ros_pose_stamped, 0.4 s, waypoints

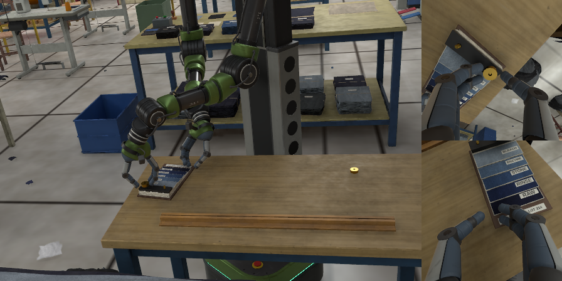R 418 149 889, 63 17 -76, 27 -96 1, 24, tips 0 -21 145, 12 20 147, -12 20 147. L 616 153 909, -2 1 -100, 92 -40 -3, 29, tips 0 24 145, 12 -23 147, -12 -22 146. Base. Camera 1219 1368 1670, -53 -73 -44, -77 63 -12
right_pose: {position: {x: 0.4178, y: 0.1491, z: 0.8891}, orientation: {x: -0.929, y: -0.129, z: -0.343, w: 0.045}}
right_gripper: {position: 0.0239}
right_thumb: {thumb_x: 0.0000, thumb_y: -0.0211, thumb_z: 0.1454}
right_index: {index_x: 0.0115, index_y: 0.0200, index_z: 0.1470}
right_middle: {middle_x: -0.0115, middle_y: 0.0199, middle_z: 0.1470}
left_pose: {position: {x: 0.6157, y: 0.1532, z: 0.9091}, orientation: {x: -0.836, y: -0.549, z: 0.005, w: 0.012}}
left_gripper: {position: 0.0294}
left_thumb: {thumb_x: 0.0000, thumb_y: 0.0238, thumb_z: 0.1452}
left_index: {index_x: 0.0115, index_y: -0.0230, index_z: 0.1465}
left_middle: {middle_x: -0.0115, middle_y: -0.0224, middle_z: 0.1463}
base: {forward: 0.0000, left: 0.0000, turn_left: 0.000}

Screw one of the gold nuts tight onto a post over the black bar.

right_pose: {position: {x: 0.4167, y: 0.1480, z: 0.8838}, orientation: {x: -0.931, y: -0.129, z: -0.339, w: 0.046}}
right_gripper: {position: 0.0267}
right_thumb: {thumb_x: 0.0000, thumb_y: -0.0214, thumb_z: 0.1455}
right_index: {index_x: 0.0115, index_y: 0.0199, index_z: 0.1470}
right_middle: {middle_x: -0.0115, middle_y: 0.0241, middle_z: 0.1488}
left_pose: {position: {x: 0.6159, y: 0.1534, z: 0.9086}, orientation: {x: -0.835, y: -0.550, z: 0.005, w: 0.013}}
left_gripper: {position: 0.0205}
left_thumb: {thumb_x: 0.0000, thumb_y: 0.0198, thumb_z: 0.1452}
left_index: {index_x: 0.0115, index_y: -0.0180, index_z: 0.1465}
left_middle: {middle_x: -0.0115, middle_y: -0.0184, middle_z: 0.1463}
base: {forward: 0.0002, left: -0.0001, turn_left: 0.000}
